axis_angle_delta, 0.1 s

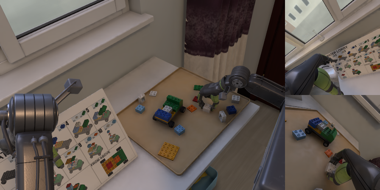R 360 -384 23, -1 1 -100, 100 -6 -1, 25, tips 14 26 125, 23 66 126, 6 67 125, -10 40 61, -21 39 55. L 532 248 366, 0 0 -100, -100 0 0, 96, tips 15 12 123, 21 -106 124, 4 -106 125, -13 -107 122, -28 -104 102. Base. Camera 116 385 835, 45 -59 -67, -84 -53 -9

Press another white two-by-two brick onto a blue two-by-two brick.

right position: 0.0 -0.1 1.1; gripper: 1.0; thumb: 0.5 3.7 -1.6; index: -0.2 -2.2 -0.8; middle: 0.0 -1.8 -0.8; ring: 0.0 0.0 -0.2; little: 0.0 0.0 -0.1
left position: 0.0 0.0 0.0
base: 0.0 0.0 0.0
